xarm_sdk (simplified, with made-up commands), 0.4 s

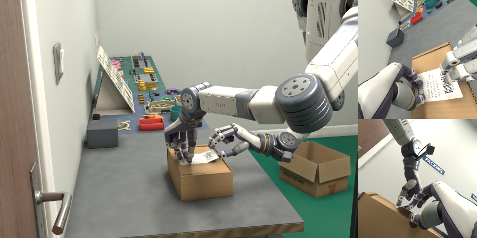R 427 23 101, 91 9 -41, 40 3 91, 18, tips 15 29 125, 23 62 125, 6 62 125, -10 41 59, -22 41 54. L 517 40 91, -2 3 -100, -41 91 3, 20, tips 15 -29 125, 24 -63 125, 6 -65 125, -10 -40 66, -22 -39 60. Base. Camera 644 1303 582, -8 -95 -28, -100 9 -2
right.set_servo_cartesian([427.4, 22.8, 100.7, 113.9, -0.3, 95.3])
right.set_gripper_position(162)
right.move_thumb(15.0, 28.8, 124.8)
right.move_index(22.9, 62.1, 124.6)
right.move_middle(5.7, 62.2, 124.8)
right.move_ring(-9.6, 41.3, 59.5)
right.move_little(-21.9, 40.6, 53.6)
left.set_servo_cartesian([516.6, 40.2, 91.1, 178.1, -0.4, -155.6])
left.set_gripper_position(178)
left.move_thumb(15.0, -28.6, 124.7)
left.move_index(23.7, -62.7, 124.8)
left.move_middle(5.6, -64.5, 125.2)
left.move_ring(-9.8, -40.2, 66.0)
left.move_little(-21.6, -39.1, 59.5)
base.move(0.0, 0.0, 0.0)

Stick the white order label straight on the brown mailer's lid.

right.set_servo_cartesian([386.3, 20.3, 92.1, 116.7, -0.2, 95.3])
right.set_gripper_position(191)
right.move_thumb(14.9, 27.1, 123.5)
right.move_index(23.9, 64.0, 125.6)
right.move_middle(5.7, 64.2, 125.2)
right.move_ring(-9.7, 41.1, 62.9)
right.move_little(-20.7, 38.7, 59.0)
left.set_servo_cartesian([515.6, 45.1, 79.3, 176.8, 0.0, -155.4])
left.set_gripper_position(222)
left.move_thumb(15.0, -28.7, 124.7)
left.move_index(23.7, -73.7, 127.4)
left.move_middle(6.6, -65.4, 126.1)
left.move_ring(-9.9, -40.1, 66.6)
left.move_little(-20.6, -39.1, 60.1)
base.move(0.0, -0.1, 0.0)
